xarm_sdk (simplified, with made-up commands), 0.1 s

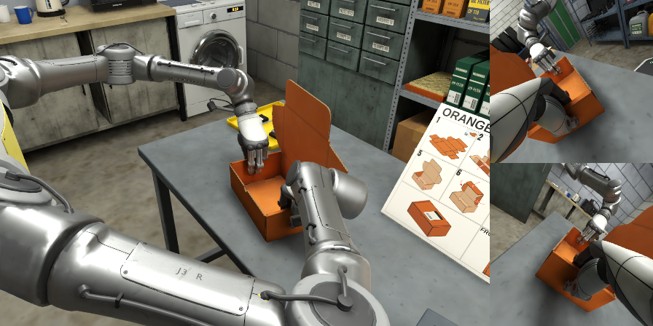R 608 -138 49, 6 22 -97, 14 96 23, 4, tips 17 39 134, 25 59 135, 6 59 134, -11 48 61. L 648 90 52, 0 -4 -100, 19 98 -4, 4, tips 17 -42 133, 25 -62 135, 8 -62 135, -11 -48 60. Base. Camera 155 -675 667, 44 71 -55, 84 -54 -3
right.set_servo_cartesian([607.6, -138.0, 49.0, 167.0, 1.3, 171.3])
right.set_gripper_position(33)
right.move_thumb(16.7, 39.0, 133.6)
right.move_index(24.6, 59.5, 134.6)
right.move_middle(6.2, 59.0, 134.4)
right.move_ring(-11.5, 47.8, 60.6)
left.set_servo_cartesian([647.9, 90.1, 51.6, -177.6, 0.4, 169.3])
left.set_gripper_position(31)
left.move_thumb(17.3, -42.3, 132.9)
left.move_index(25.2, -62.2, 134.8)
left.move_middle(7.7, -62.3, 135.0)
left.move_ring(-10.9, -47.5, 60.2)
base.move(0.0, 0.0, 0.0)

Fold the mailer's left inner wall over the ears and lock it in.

right.set_servo_cartesian([605.3, -140.5, 36.4, 166.9, -0.5, 170.8])
right.set_gripper_position(0)
right.move_thumb(19.7, 68.0, 121.4)
right.move_index(22.6, 46.9, 128.7)
right.move_middle(5.7, 46.0, 128.2)
right.move_ring(-11.3, 46.7, 60.0)
left.set_servo_cartesian([649.2, 91.0, 54.2, -170.1, 0.3, 169.8])
left.set_gripper_position(3)
left.move_thumb(10.8, -66.2, 121.9)
left.move_index(23.4, -50.2, 130.2)
left.move_middle(6.2, -50.2, 128.9)
left.move_ring(-10.7, -46.7, 59.8)
base.move(0.0, 0.1, 0.0)
